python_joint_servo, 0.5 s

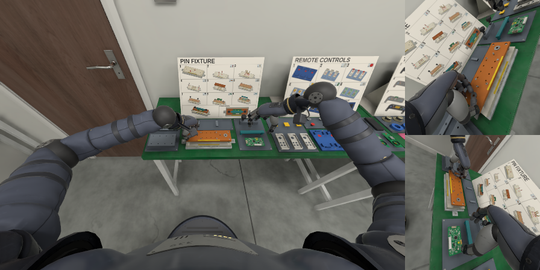R joints 39 54 -28 109 80 -78 -19, 504 -244 915, 0 0 -100, 57 82 0, 62, tips 15 7 125, 23 85 125, 6 85 126, -10 40 66, -22 39 60. L joints 60 36 -73 112 45 -67 39, 513 50 847, 0 0 -100, -83 56 0, 5, tips 18 -32 107, 18 -59 108, 7 -45 64, -10 -42 58, -22 -41 53. Torso joints 643. Base. Head 0 52. Camera 125 0 1347, 62 0 -79, 0 -100 0
right.servo_j([0.673, 0.944, -0.489, 1.904, 1.394, -1.361, -0.336])
right.gripper.move(0.062)
right.move_thumb(0.015, 0.007, 0.125)
right.move_index(0.023, 0.085, 0.125)
right.move_middle(0.006, 0.085, 0.126)
right.move_ring(-0.010, 0.040, 0.066)
right.move_little(-0.022, 0.039, 0.060)
left.servo_j([1.054, 0.637, -1.271, 1.947, 0.794, -1.175, 0.680])
left.gripper.move(0.005)
left.move_thumb(0.018, -0.032, 0.107)
left.move_index(0.018, -0.059, 0.108)
left.move_middle(0.007, -0.045, 0.064)
left.move_ring(-0.010, -0.042, 0.058)
left.move_little(-0.022, -0.041, 0.053)
torso.move(0.643)
base.move(0.000, 0.000, 0.000)
head.move(0.000, 0.908)

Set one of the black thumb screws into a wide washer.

right.servo_j([0.844, 0.746, -0.591, 1.637, 1.260, -1.376, -0.336])
right.gripper.move(0.039)
right.move_thumb(0.015, 0.019, 0.125)
right.move_index(0.023, 0.073, 0.125)
right.move_middle(0.006, 0.073, 0.126)
right.move_little(-0.021, 0.040, 0.059)
left.servo_j([1.135, 0.656, -1.240, 1.982, 0.902, -1.224, 0.648])
left.gripper.move(0.012)
left.move_thumb(0.017, -0.028, 0.107)
left.move_index(0.017, -0.066, 0.108)
left.move_middle(0.007, -0.044, 0.070)
left.move_ring(-0.010, -0.042, 0.061)
left.move_little(-0.022, -0.041, 0.054)
head.move(-0.002, 0.908)
